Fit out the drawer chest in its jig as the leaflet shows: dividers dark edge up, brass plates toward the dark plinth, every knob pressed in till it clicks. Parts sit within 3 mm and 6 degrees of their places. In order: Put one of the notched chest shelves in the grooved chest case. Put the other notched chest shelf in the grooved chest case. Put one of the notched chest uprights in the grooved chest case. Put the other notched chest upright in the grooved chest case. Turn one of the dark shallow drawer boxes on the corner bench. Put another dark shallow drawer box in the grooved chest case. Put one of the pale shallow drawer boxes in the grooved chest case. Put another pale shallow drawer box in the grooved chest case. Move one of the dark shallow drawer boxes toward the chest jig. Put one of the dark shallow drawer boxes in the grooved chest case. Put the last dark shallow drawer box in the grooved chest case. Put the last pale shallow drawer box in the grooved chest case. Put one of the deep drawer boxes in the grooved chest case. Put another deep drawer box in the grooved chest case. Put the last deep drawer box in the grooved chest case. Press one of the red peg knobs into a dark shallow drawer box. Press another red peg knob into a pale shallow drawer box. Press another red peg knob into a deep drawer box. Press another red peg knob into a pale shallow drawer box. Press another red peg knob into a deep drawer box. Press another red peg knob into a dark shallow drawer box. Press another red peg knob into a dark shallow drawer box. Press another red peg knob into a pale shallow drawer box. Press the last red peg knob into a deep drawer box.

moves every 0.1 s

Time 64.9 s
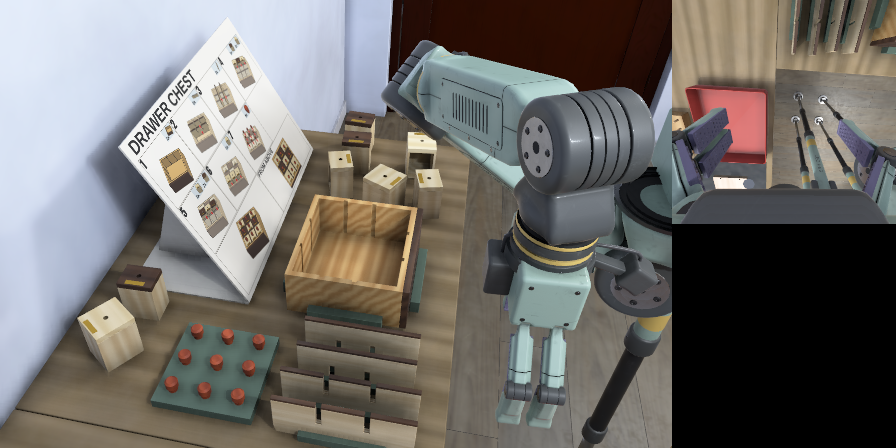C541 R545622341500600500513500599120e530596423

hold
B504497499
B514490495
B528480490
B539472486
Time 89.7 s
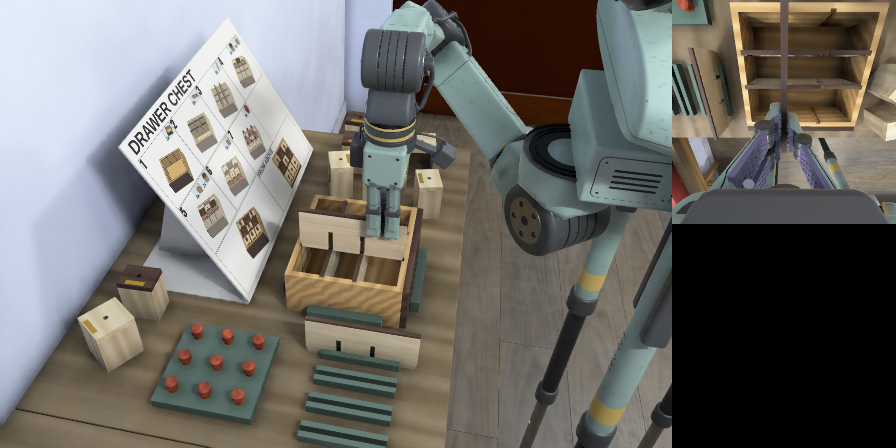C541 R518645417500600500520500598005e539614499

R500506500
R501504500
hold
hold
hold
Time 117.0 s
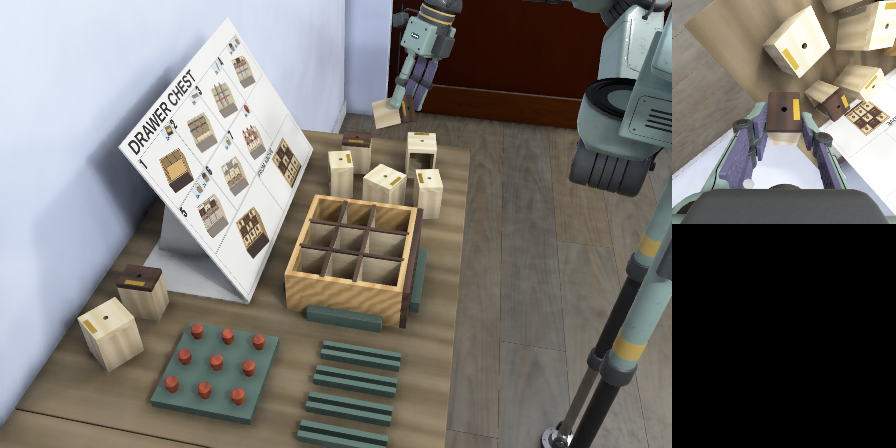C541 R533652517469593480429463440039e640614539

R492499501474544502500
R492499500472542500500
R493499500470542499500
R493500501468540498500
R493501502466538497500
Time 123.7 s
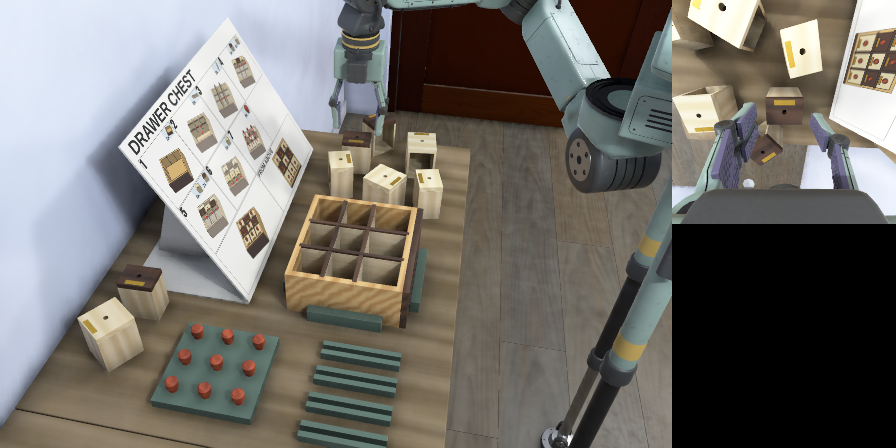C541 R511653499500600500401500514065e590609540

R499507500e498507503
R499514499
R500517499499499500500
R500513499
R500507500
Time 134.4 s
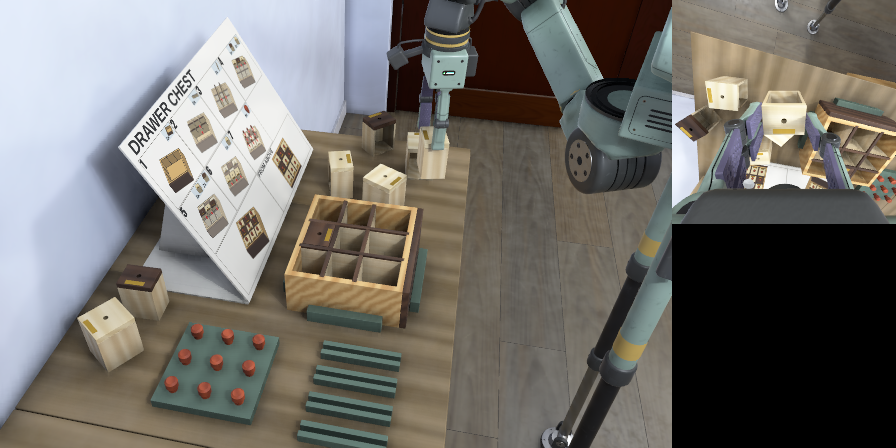C541 R541638467500600500505500400051e589606538

R495500495500492500500
R489500489500483500500
R482499481500471499500e459510490
R477499475500462500500e453510485
R474499472500456500500e459501480
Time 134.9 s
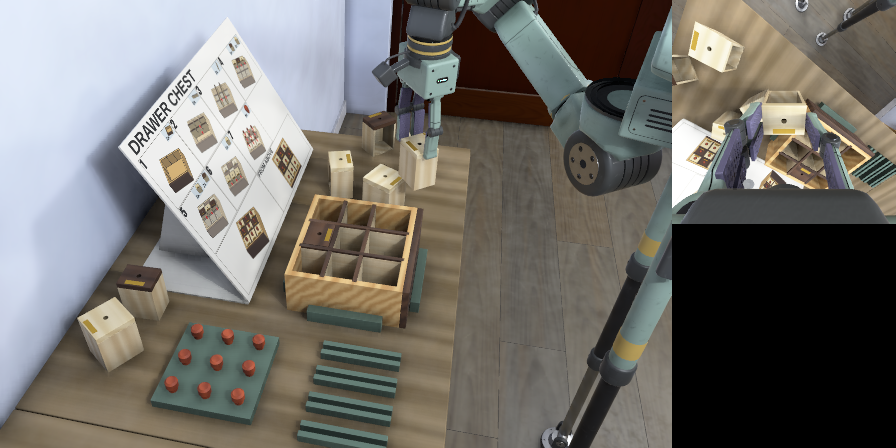C541 R533637459501600500549500413051e574609534

R473499471500454501500e461501478
R472499469499452501500e464498476
R472500470499453500500e465500474
R472500470500453500500e467501473
R472500469500452501500e470500472
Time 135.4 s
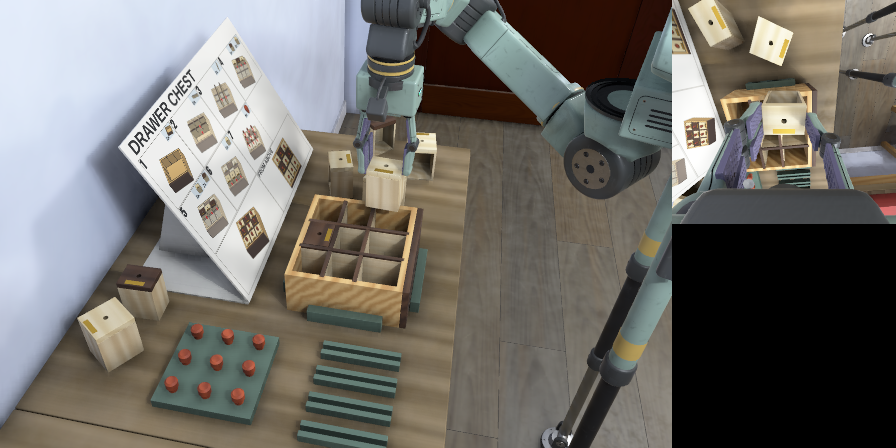C541 R518637443501600500598499480051e555609521

R471500469499451501500e470502470
R472500470499452501500e476498471
R471500470499451501500e476499469
R472500471500452501500e476503468
R472500470500451501500e479500467
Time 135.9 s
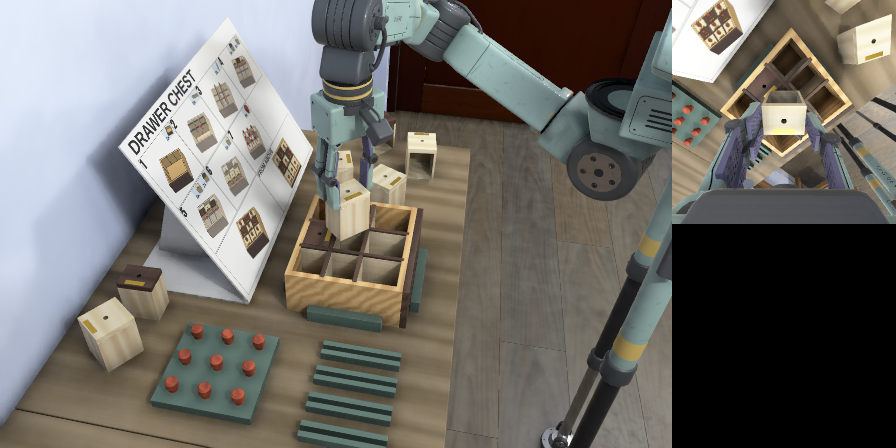C541 R504637427502600501578498563051e541610504

R472501470499453501500e481500467
R474500472499456501500
R476502476499461501500
R483504483500472501500e492501481
R490506490500483501500e500493491
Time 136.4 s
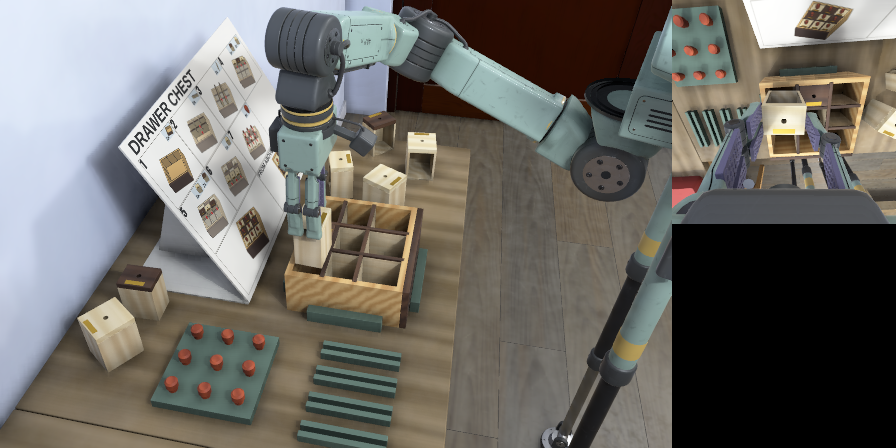C541 R493638415501600501523499597051e533611489

Re503493499
hold
R500500500
hold
R500500500
hold
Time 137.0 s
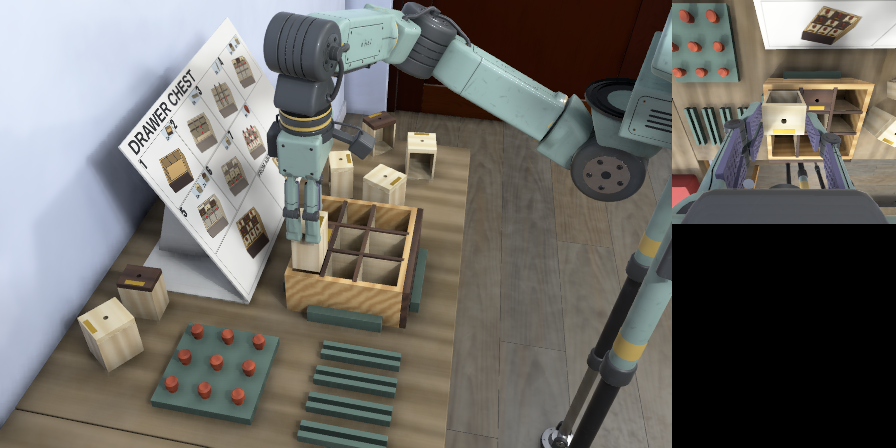C541 R492639414500600500520500598051e533609488

R500502500
R500506500500499500500
R500507500
hold
R500501500
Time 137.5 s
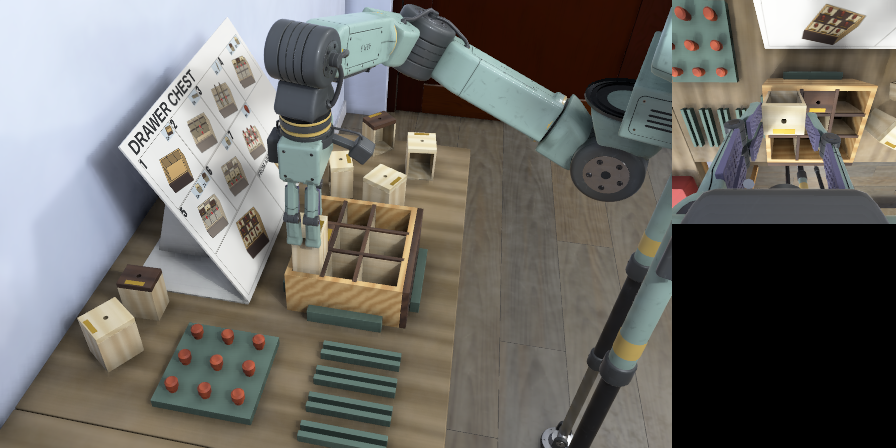C541 R492641414500600500519500598051e533610489

hold
hold
R500509500
R500519500
R500527500
R500529500499500500500
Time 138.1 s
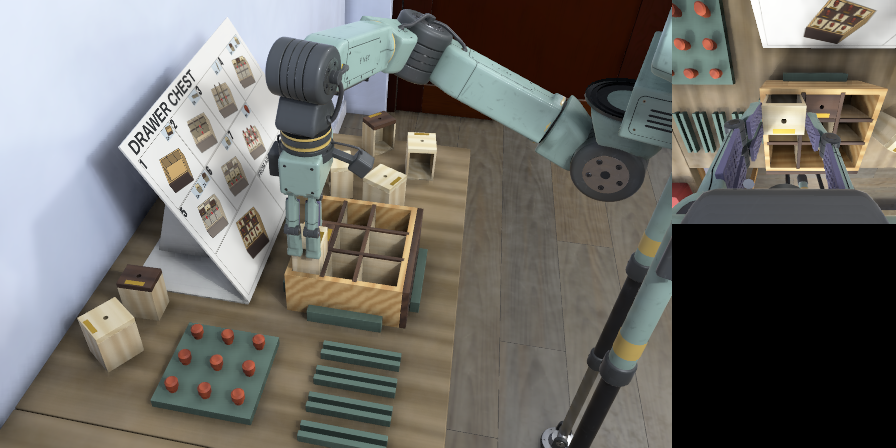C541 R492648414500600500519499598051e532614490

R500525500
R500518500
R500509500
hold
hold
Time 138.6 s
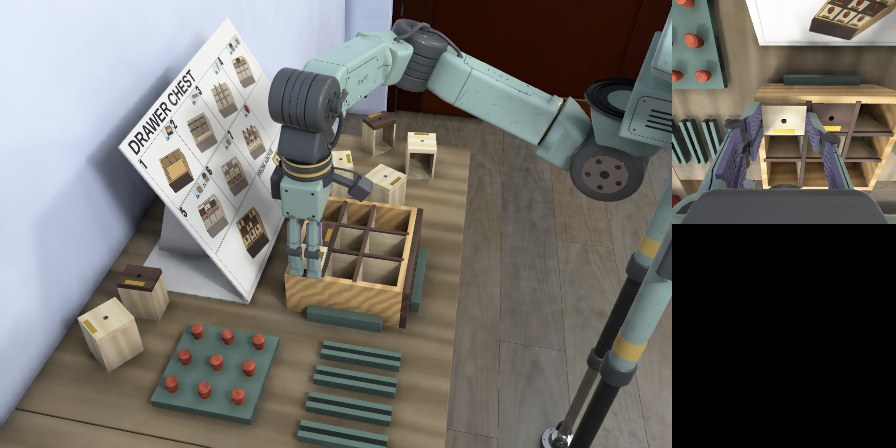C541 R492656414500600500519500598051e532618493

R500500500500500500514
R500500500500500500508
hold
hold
R500499501
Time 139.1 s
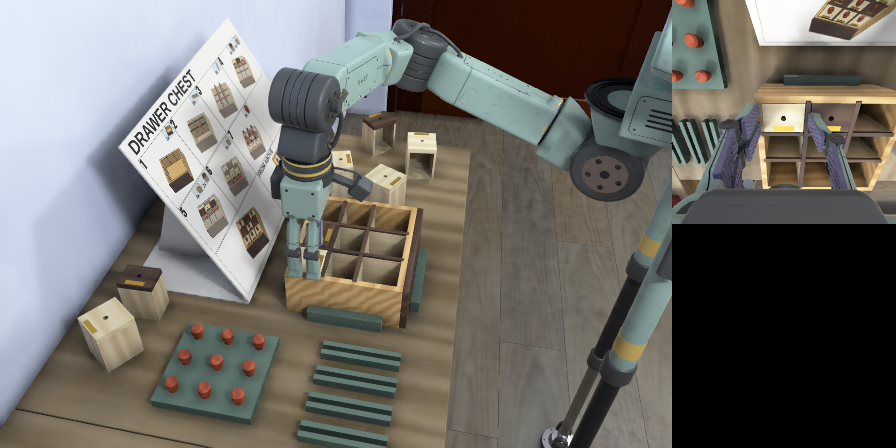C541 R492656415500600500519500598059e532618493

R501495508500499500500
R503491518500498500506
R506492534500496500500
R508496548500494500500e523494539
R509499557500492500500e531491545
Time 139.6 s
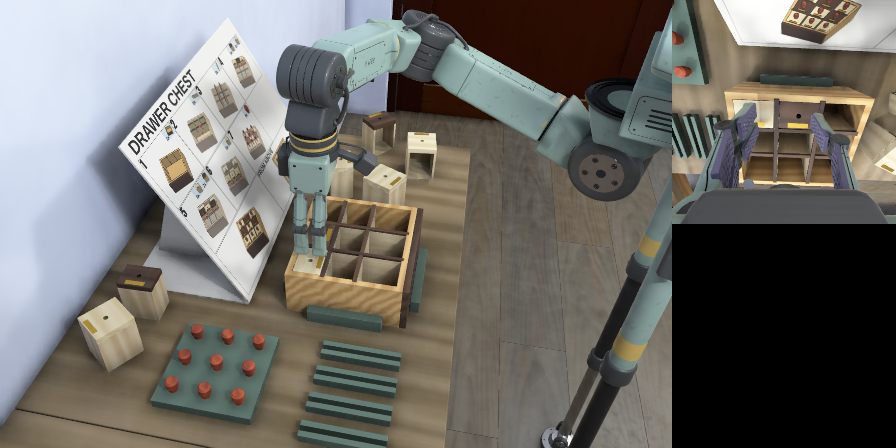C541 R494653427500600500514500599065e537617503

R510499560501492500500e533496544
R510500559501492499500e531506541
R510500559500493499500e535501538
R510500559500493499500e540495535
R510499559501492500500e539499532
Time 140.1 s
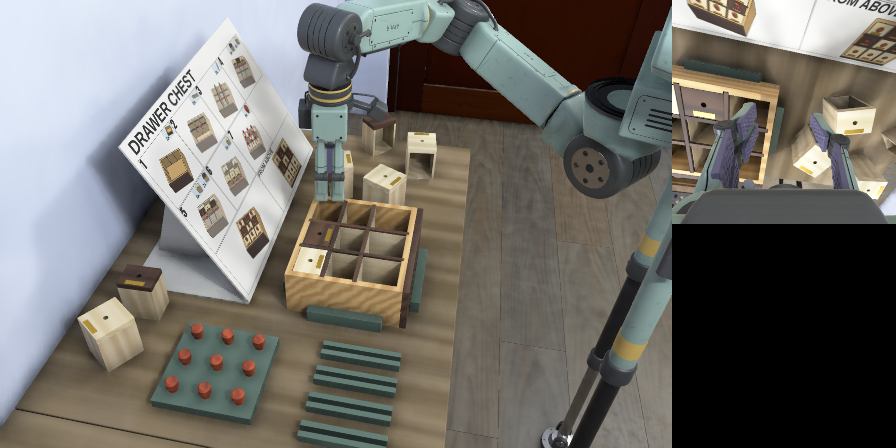C541 R499653459500600499500501600065e556616525

R509500554501493500500e534503526
R508500549500494499500e534495520
R506500538500495499500e528493514
R504499524501497500500
R501500510
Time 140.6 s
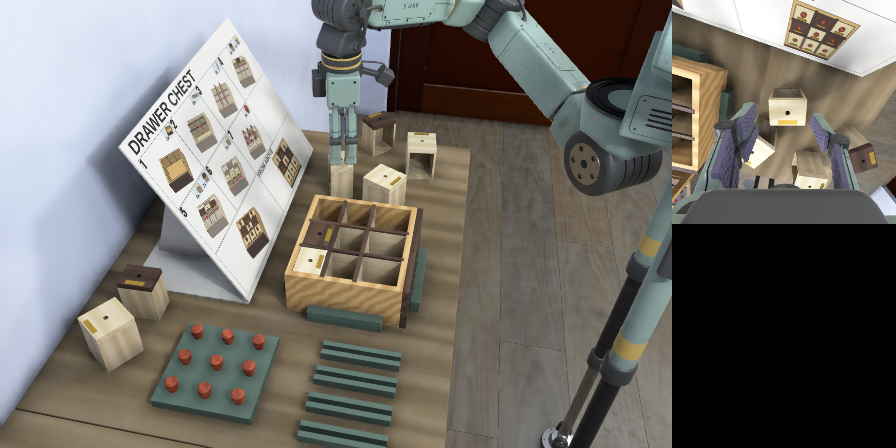C541 R503653480500600500490500599065e571615535

R500501503
hold
hold
hold
hold
R500507500
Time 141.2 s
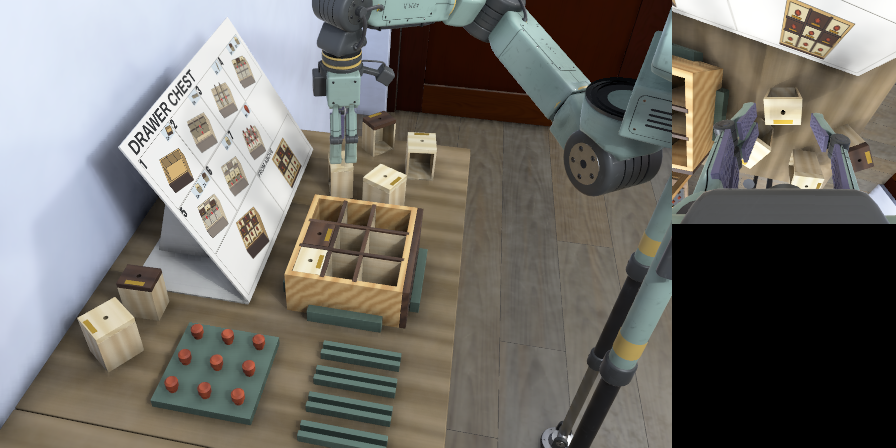C541 R503653481500600500490500599065e572615535

R500514499
R500515499500499500500
R500511499
R500507500
hold
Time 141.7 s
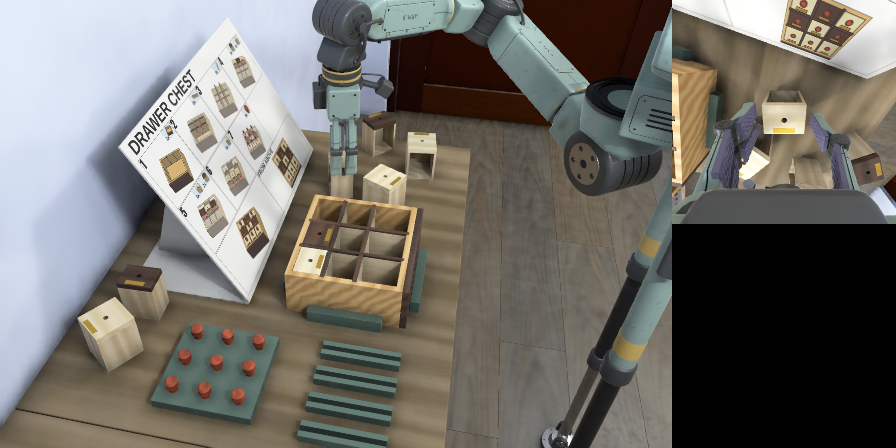C541 R503659481500600500489500599065e571618536

hold
R500500500500500500476
hold
hold
hold
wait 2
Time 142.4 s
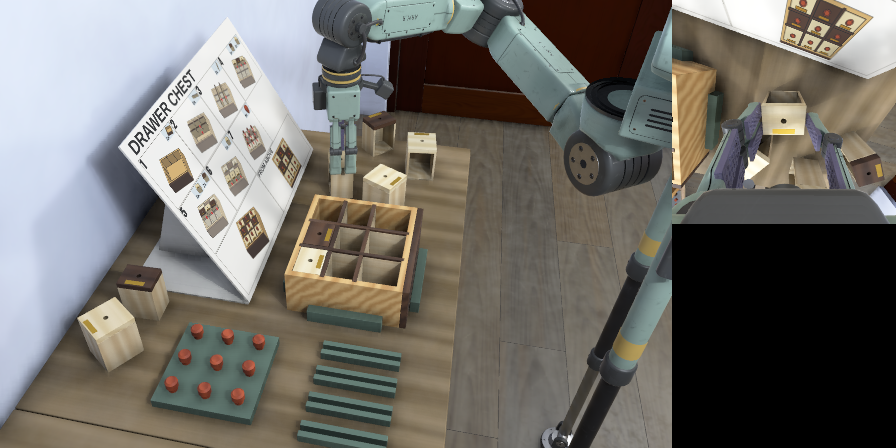C541 R503659481500600500489500599052e571618536

hold
hold
hold
hold
R500498500
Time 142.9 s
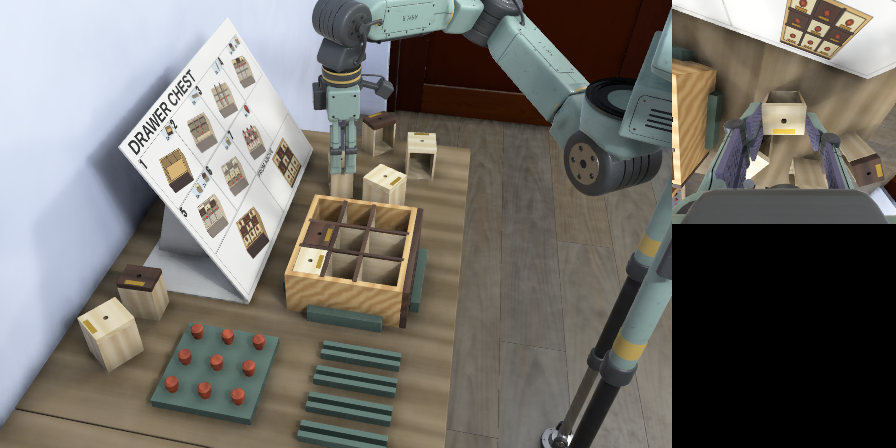C541 R503659481500600500489500599051e571618536

R500488500
R500478500
R500475500
R500479499
R500488500
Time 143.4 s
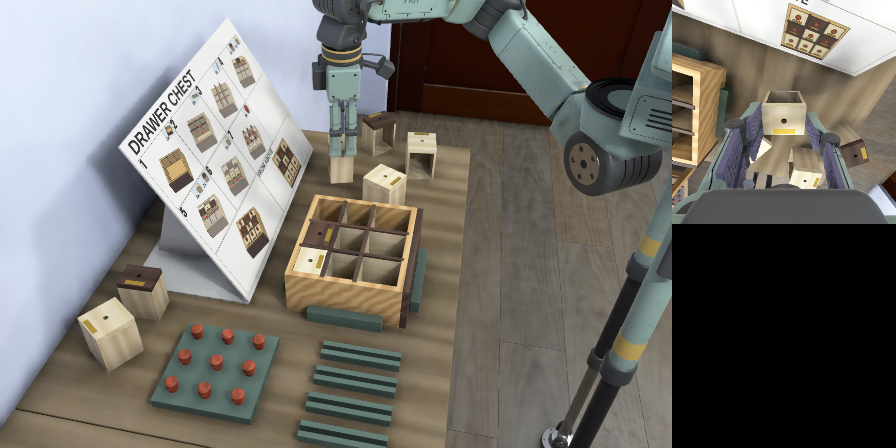C541 R503649481500600500489500599051e571614534

hold
hold
hold
R498495491500502500500
R497489481500504500500
R495480468500507500500
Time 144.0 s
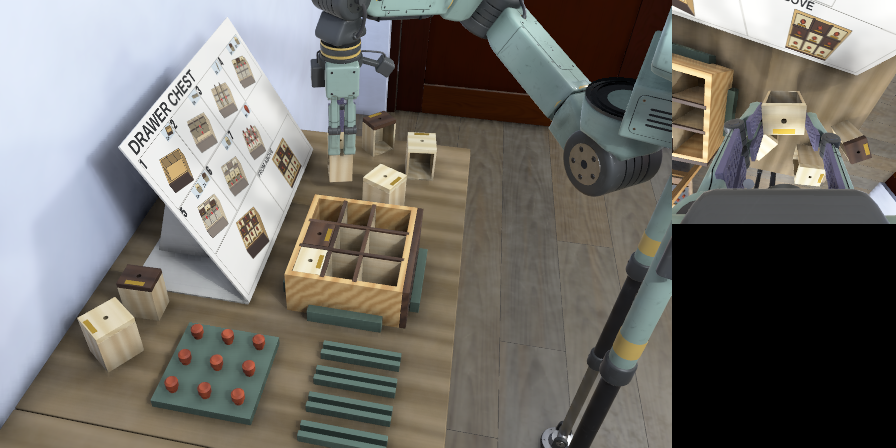C541 R502647477500600500492500600051e569611532

R495476460500510500500
R494477451500512500500
R493482447500512500500e478476467
R492490448499512501500e474488469
R493497455499511501500e472501475
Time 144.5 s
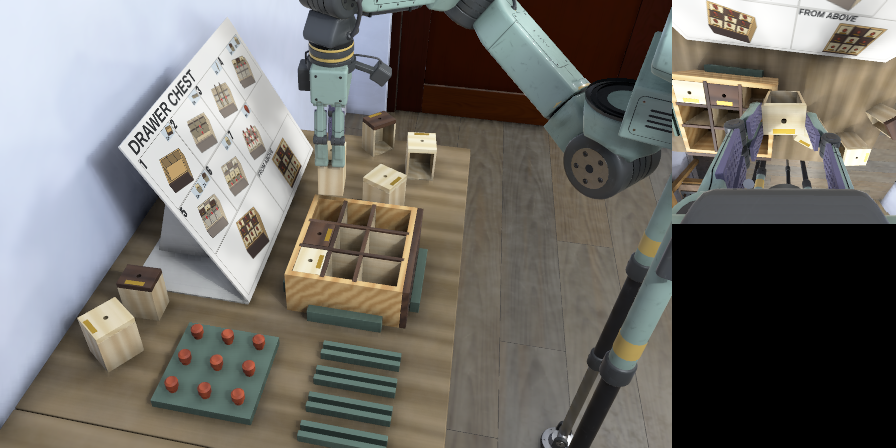C541 R499637453500600501512499599051e557601517

R496504467499508500500e478506483
R498507482500504500500
R499505493
hold
R500500500
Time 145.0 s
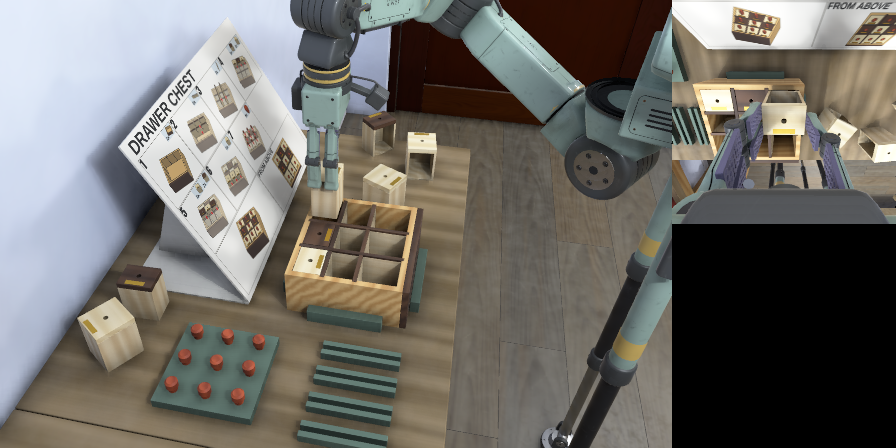C541 R498639443500600500519500598051e551603512

hold
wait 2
R500502500
R500505500
R500506500
R500505500
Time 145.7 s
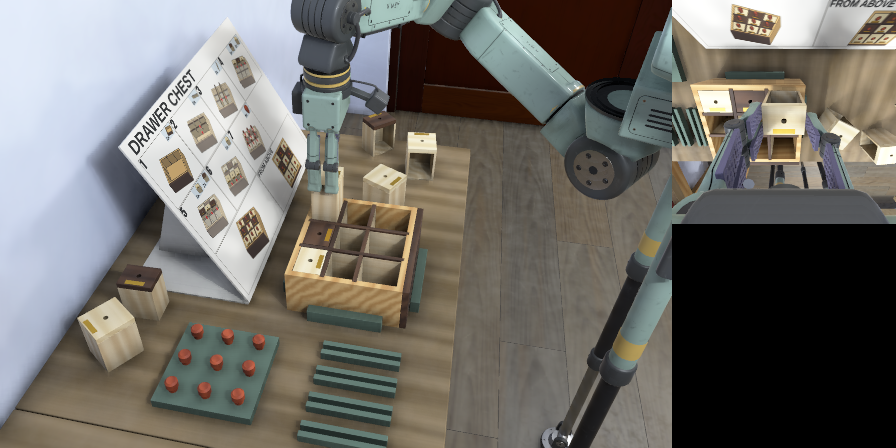C541 R498641443500600500519500598051e551603512

hold
hold
hold
R500509500
R500519500
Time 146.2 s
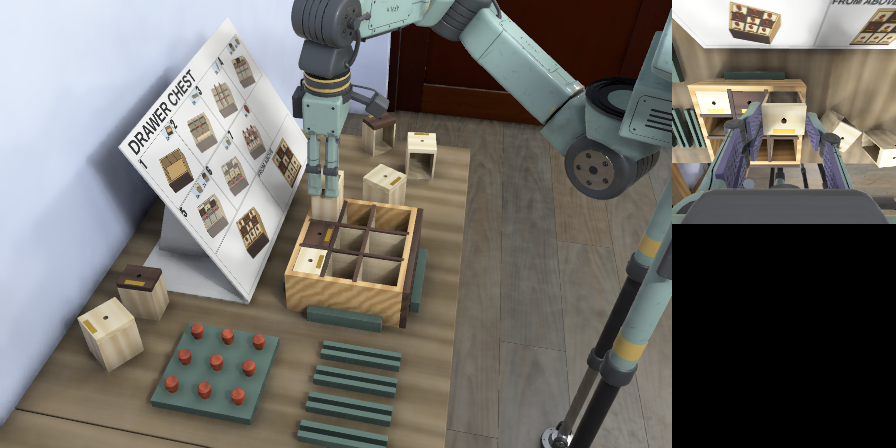C541 R498644443500600500519500598051e551604513

R500528501
R500529500
R500525500
R500518500
R500509500
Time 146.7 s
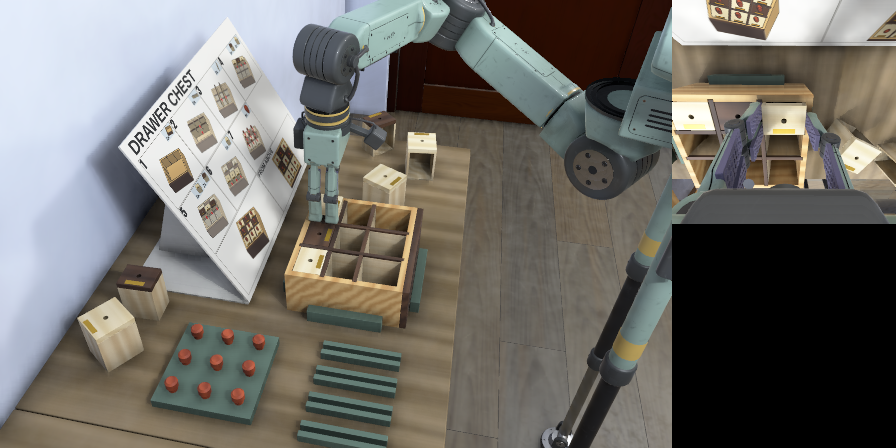C541 R498656443500600500519500598051e550610516

hold
hold
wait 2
R500500500500500500515
R500500500500500500508
hold
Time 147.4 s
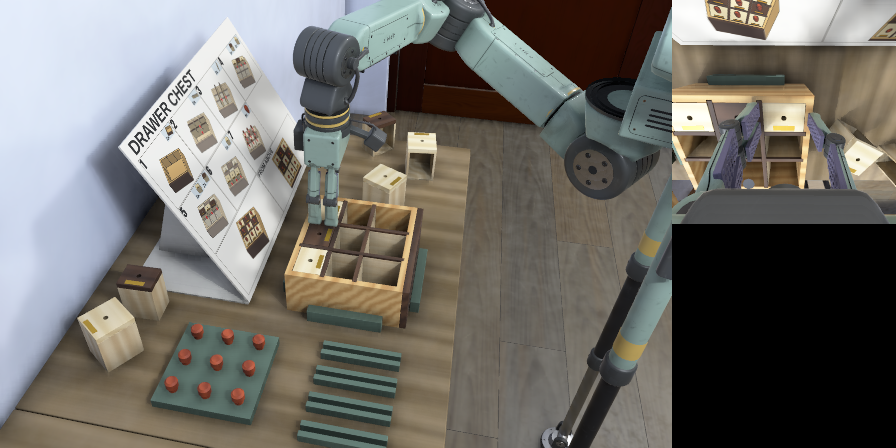C541 R498656443500600500519500598059e550610516

hold
R502497505500502500500
R505493514500505500500
R509491529500509500506
R515494545500514500500
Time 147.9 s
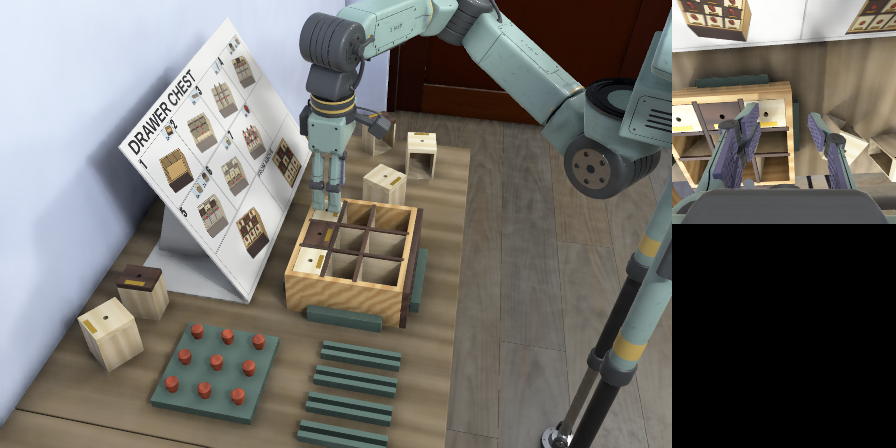C541 R500653452500600500528500596060e554609520

R519498558500519500500e546498535
R521500562500520500500e550499534
R521499563500520500500
R520499562500520499500
R521500564500521499500
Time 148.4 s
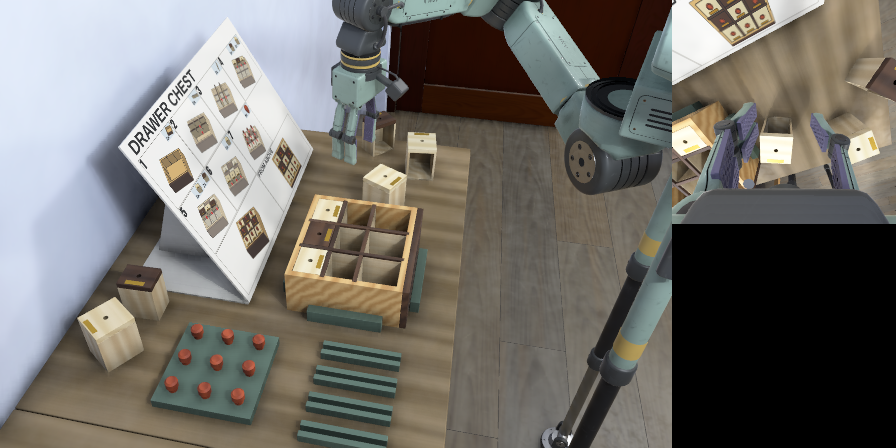C541 R511653484500600500560501580065e579610537

R521500563500521499500
R520500562500520500500
R519500558501518500500
R516500547501515499500e532501505
R511500533501511499500e522499502
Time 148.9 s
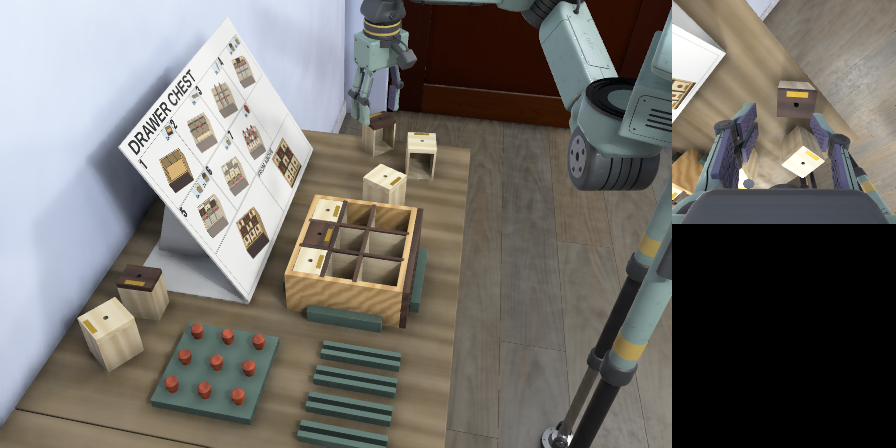C541 R520653513500600499583501556065e602613544

R506500519500506500500e512498500
Re504499500
hold
R499500499501500499500
hold
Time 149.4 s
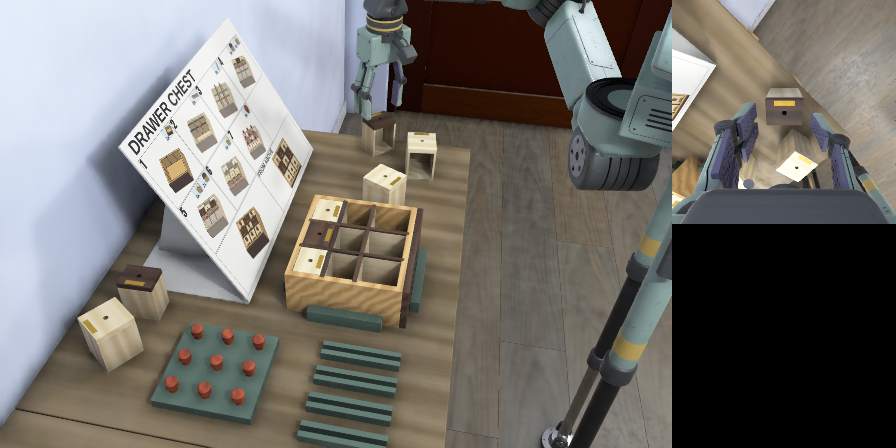C541 R521653516500600500585500553065e605613544

hold
R500507500
R501514500
R501517500
R500513500
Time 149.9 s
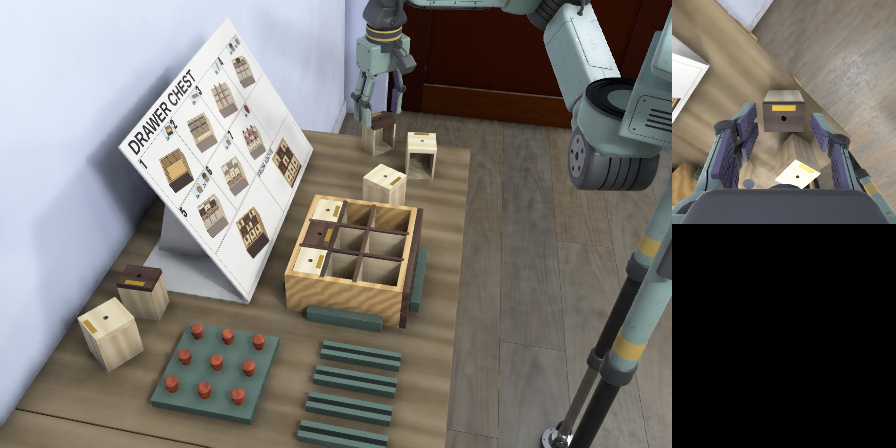C541 R521658516500600500585500553065e605615545

R500507500
hold
hold
R500500500500500501476
hold
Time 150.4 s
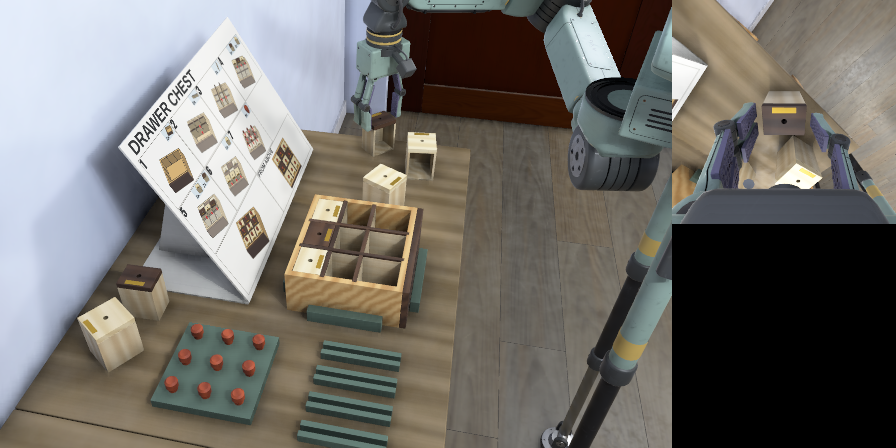C541 R521659516500600500585500553064e605616545

R500500500500500500500
hold
hold
hold
hold
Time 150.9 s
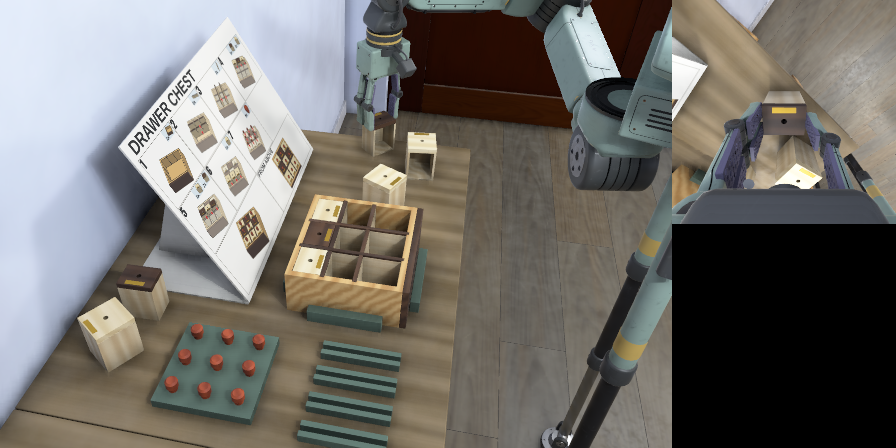C541 R521659516500600500585500553051e605616545

hold
R500499500
R500493500
R500486500
R500479500
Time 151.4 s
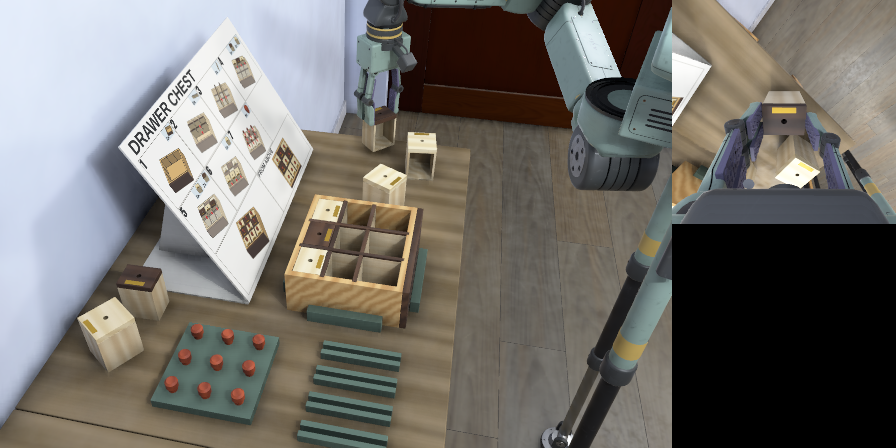C541 R521655516500600500585500553051e605614545

R500477500
R500481500
R500487500
R500493500
hold
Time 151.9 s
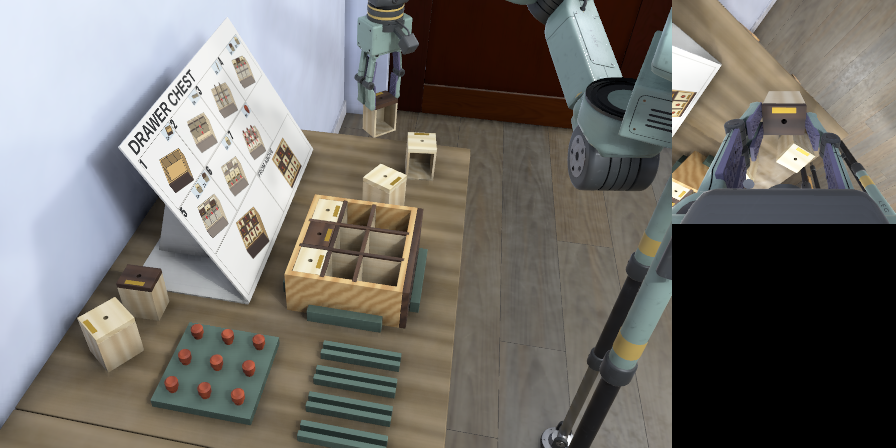C541 R521648516500600500585500553051e604611543

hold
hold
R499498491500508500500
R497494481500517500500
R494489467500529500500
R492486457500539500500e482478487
